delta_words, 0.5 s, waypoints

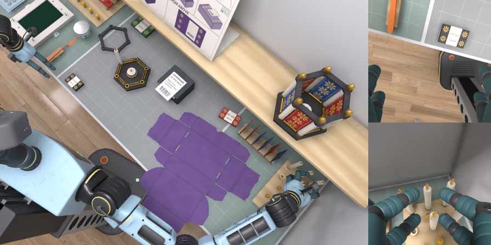R 424 978 69, 65 62 43, 55 0 -84, 22, tips 19 -19 131, 19 19 131, -19 19 131, -19 -19 131. L -571 964 516, 0 100 0, 87 0 -50, 112, tips 19 66 131, 19 -66 131, -19 -66 131, -19 66 131. Base. Camera 1154, 0 96 28, 100 0 0

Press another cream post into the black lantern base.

R right 10 down 7 near 1 tipaway 0 close 1t500501500i500499500m500499500r500501500 L left 1 tipaway 0 B500500500
